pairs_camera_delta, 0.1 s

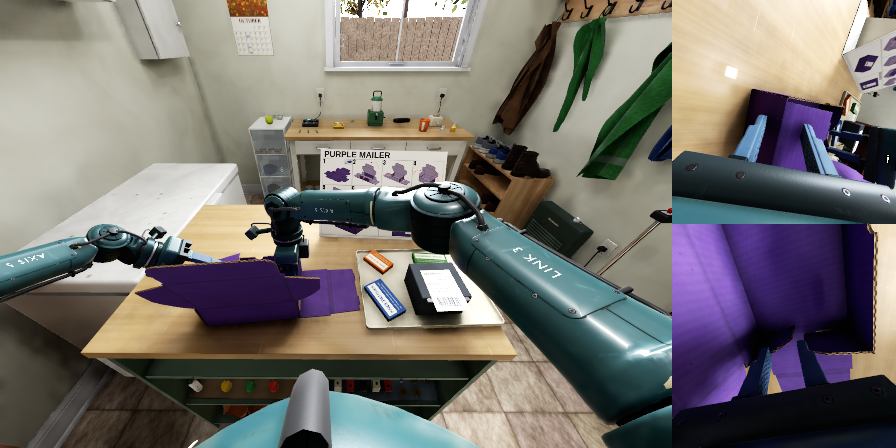R -107 142 564, 1 88 47, -7 -47 88, 34. L -327 119 586, 66 38 65, 72 -59 -38, 45. Base. Camera 539, 0 -78 -62

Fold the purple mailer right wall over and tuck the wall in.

R: position x=+2 y=+8 z=+9 rotation rx=+0.6 ry=+0.1 rz=-0.2 grip=+1 | L: position x=+8 y=+3 z=+6 rotation rx=-6.4 ry=-7.2 rz=+14.0 | base forward=+0 left=+0 turn_left=+0.0
